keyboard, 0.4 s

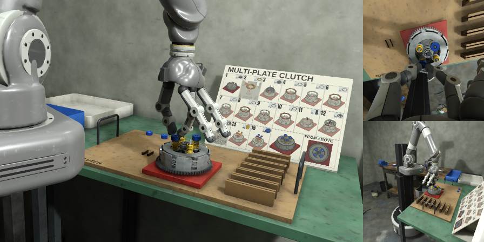R 5 226 796, 0 100 0, 76 0 -65, 6, tips 0 -16 176, 30 125 156, 0 14 178, -30 125 156. Camera 360, 2 25 97, 100 -7 0

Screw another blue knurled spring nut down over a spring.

> d1 w2 q45
